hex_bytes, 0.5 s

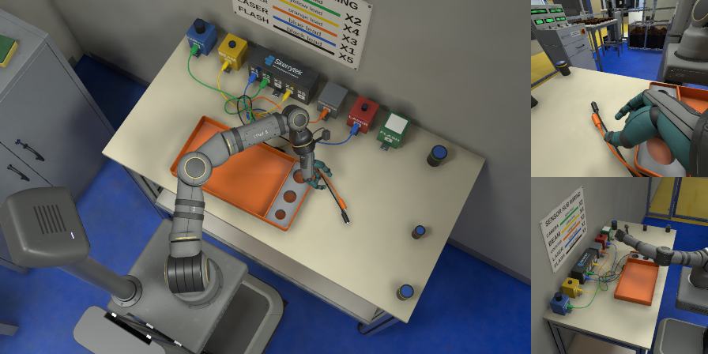R 123 1545 544, 69 70 -18, -45 21 -87, 15, tips 12 20 105, 13 58 105, 5 37 63. Base. Camera 1619, -3 94 34, 100 3 0

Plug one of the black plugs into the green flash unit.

9169869E74B0771872CF8800800800800800800800800800800800800
